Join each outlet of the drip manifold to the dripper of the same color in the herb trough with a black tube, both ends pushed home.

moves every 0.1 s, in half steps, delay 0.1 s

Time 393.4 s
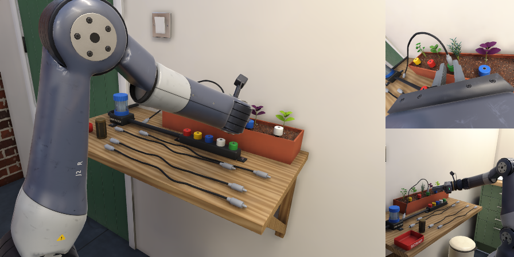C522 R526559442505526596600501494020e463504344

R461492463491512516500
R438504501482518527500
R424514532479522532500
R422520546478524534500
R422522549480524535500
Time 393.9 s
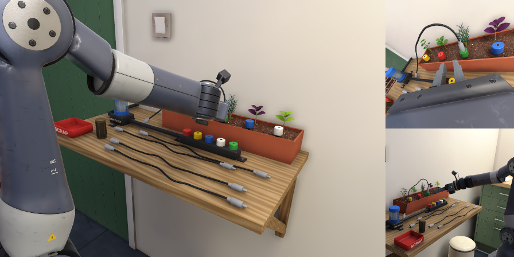C522 R510561444513543590594523475020e449501337

R428518546482524532500
R435516541483522528500
R439516539485522526500
R439518539486522528500
R437520541486522528500
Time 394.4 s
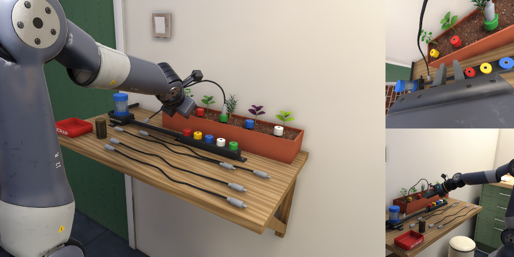C522 R492566456517559579578541452020e447501339

R430522543486524528500
R424526547484528531500
R416528554484530534500
R416530554484530534500
R422530549484530531500
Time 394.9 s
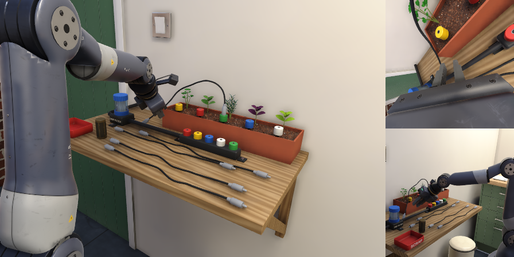C522 R470574470516575564549550429020e447504354

R447522536487522523500
R467514522494512516500
R485504508499506507500
R497500500
hold
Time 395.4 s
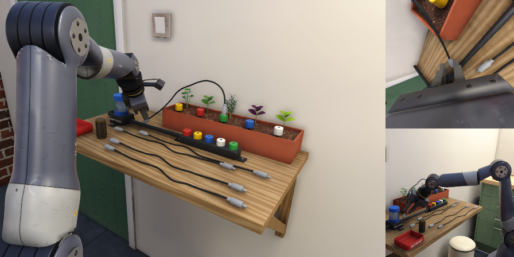C522 R462577476514581557534550420020e446506362

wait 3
R501498498
hold
R503498497
hold
R501498498
hold
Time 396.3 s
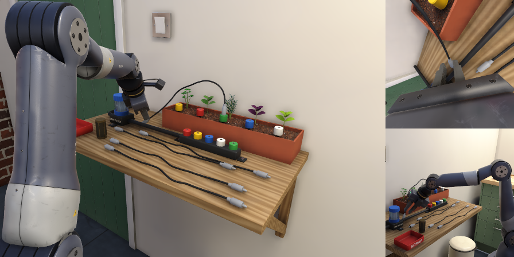C522 R462577476514581557534550421020e446506362

R502502501
R500506503
R500514506500502497500
R501522511498504496500
R499524513500504497500
R501520511500502497500
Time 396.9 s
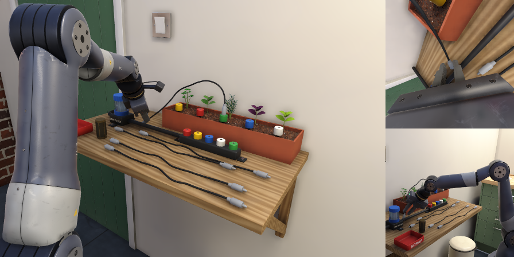C522 R462581478516581556533549420020e446508366

R502516507
R502510504
R502506501
R500504500
hold
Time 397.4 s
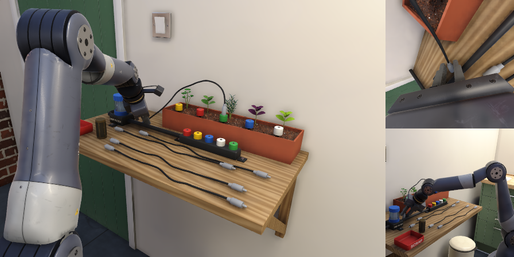C522 R462584480518581556534549419020e446509368

hold
R500500497500500500481
hold
hold
hold
R501496498
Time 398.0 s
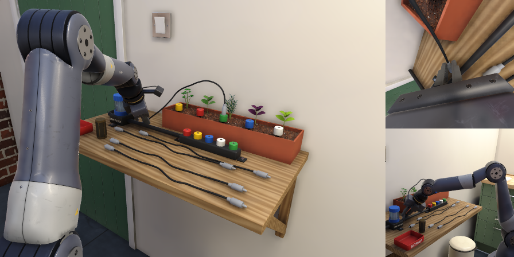C522 R462584480518581556534549419012e446509368

R501488498
R505474494501500498500
R520458480502494494500
R539448465505486488500
R560448447507478483500
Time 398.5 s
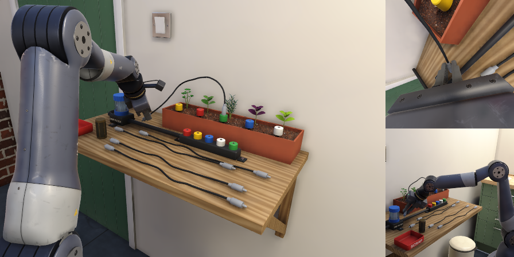C522 R467576476519579559540548422012e446506362

R578454433507474477500
R589462423508472473500
R591470423509470471500
R593476425508470470500
R594480426508470467500
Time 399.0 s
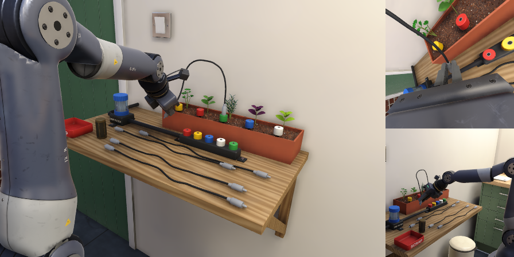C522 R489567457519569570570540441012e447501342

R591486430509470468500
R588490433509472468500
R585492436509474468500
R585494436511474470500
R585498436511474470500
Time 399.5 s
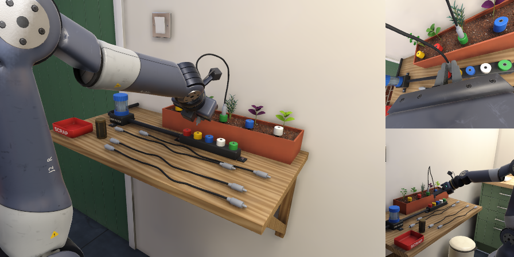C522 R513564438518556581591521465012e448501335

R588500433512474468500
R581506441511476470500
R561512461508482475500
R540516479506488484500
R517514493504494493500
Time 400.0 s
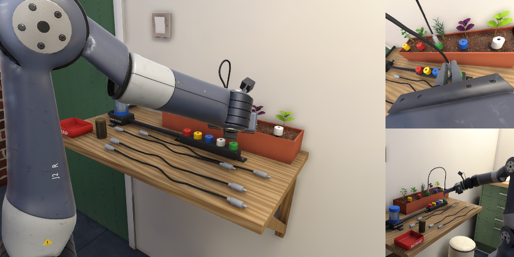C522 R532566425514545588599501484012e458502338

R504510501
hold
hold
hold
hold
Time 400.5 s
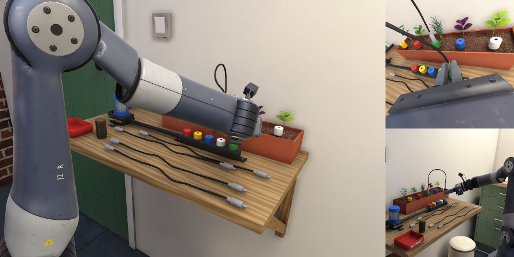C522 R533568425513544589599500485012e459502339

hold
R497500500
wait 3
R500504500
R502510501500500497500
R502510501
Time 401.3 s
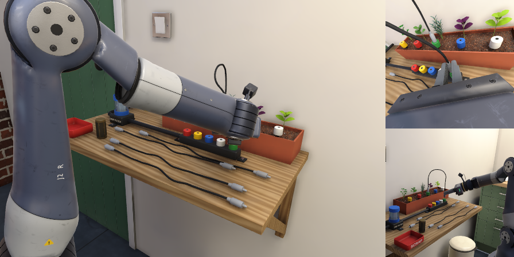C522 R532569426514544589599499485012e459502339

R500510500
R498518499499500502500
R500526500496502502500
R502532501494514500500
R500538503493528502500
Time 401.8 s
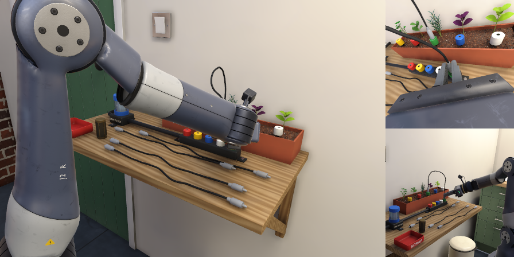C522 R533572426518545588598499481012e460502340

R500534503495534503500
R502532501493530505500
R500532503490506505500
R500530503492480503500
R499522502495468503500
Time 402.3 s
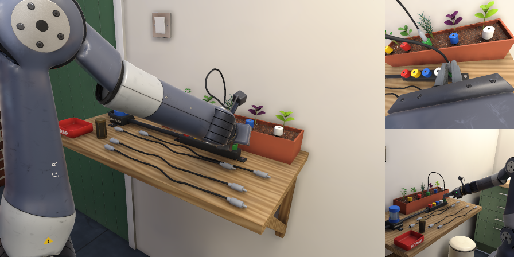C522 R533573426527544585595498470012e457502339

R499512502496468502500
R499502502499480502500
R500494500500492500500
R498492499
hold
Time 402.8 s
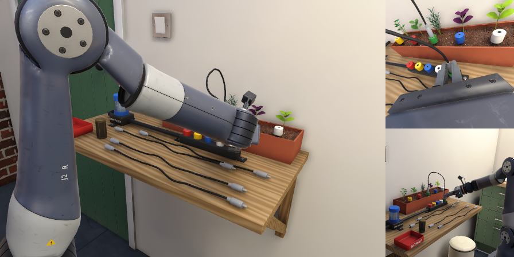C522 R532573426514545588599499485012e461503340

R498492499503500500500
hold
hold
R498492499503500500510
R498492499503500500507
hold
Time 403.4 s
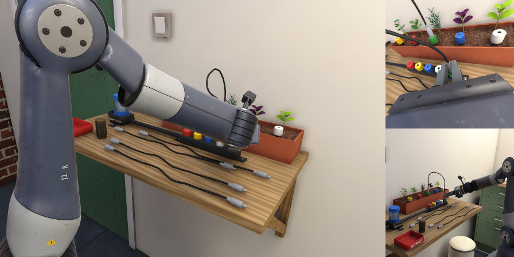C522 R532572426514544589599499485019e461503340

hold
R500502497
R499498492
R496492480499500502500
R483484461498504506500
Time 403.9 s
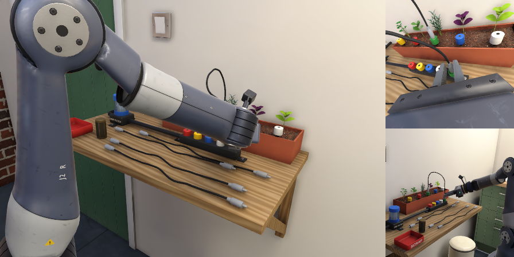C522 R532571424514544589599499485019e459502339

R468482448495508512500
R443488453489518525500
R423500467484528539500
R414508488480532547500
R420512507479534551500
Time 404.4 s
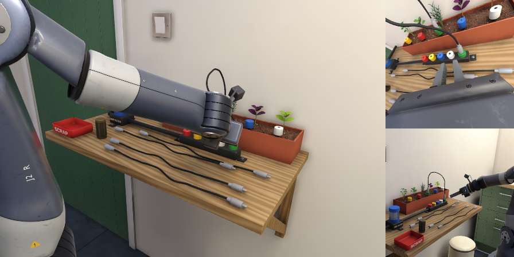C522 R516569414516558580591523465019e440501329

R425514522478536552500
R431512530478536552500
R432512538479538554500
R431514546480540557500
R432514550478540558500
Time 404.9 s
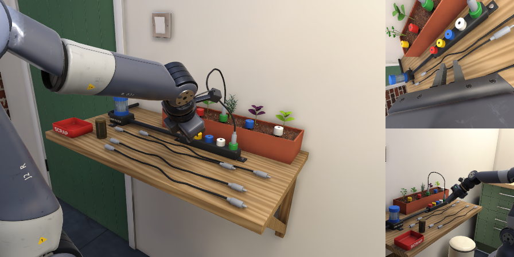C522 R496573423507578562553550431019e440501327

R432512552478540558500
R433512555478540558500
R434512557478540558500
R437510559478538558500
R440508559478538558500
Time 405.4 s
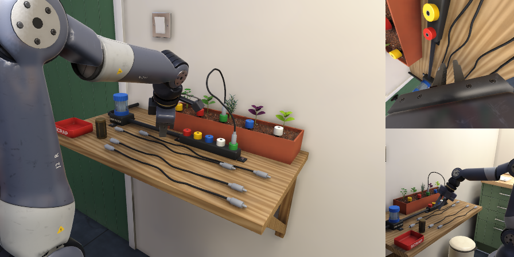C522 R478576439481587546496546411019e449501342

R443506559478538558500
R448506556480536557500
R457506555481534558500
R465504552481530555500
R476502540484524545500
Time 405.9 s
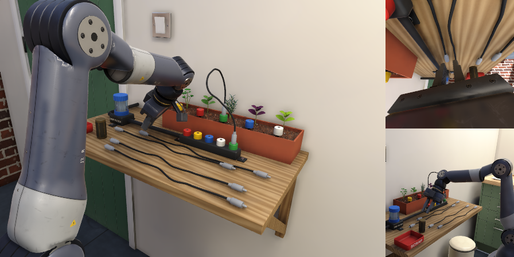C522 R465578455451577540450513414019e458507360

R485500526491516532500
R494498513497508519500
hold
hold
hold
